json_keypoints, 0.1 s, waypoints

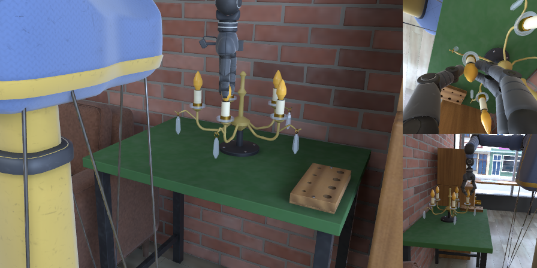R 551 -123 256, 0 -2 -100, 91 42 -1, 22, tips 0 -23 177, 15 20 178, -15 23 178. Base. Camera -544 -728 520, 80 51 -32, 54 -84 2
{"arm": {"points": [551.7, -120.7, 376.0, 532.1, -131.3, 256.2, 570.1, -113.9, 255.7], "thumb": [0.0, -22.9, 177.3], "index": [15.2, 20.3, 177.5], "middle": [-15.2, 22.5, 178.1]}, "base": [0.0, 0.0, 0.000]}

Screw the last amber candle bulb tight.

{"arm": {"points": [551.8, -120.7, 375.9, 531.6, -136.7, 256.2, 571.1, -108.4, 255.6], "thumb": [0.0, -26.7, 177.4], "index": [15.2, 24.4, 177.5], "middle": [-15.2, 26.7, 178.2]}, "base": [-0.5, 0.4, 0.000]}
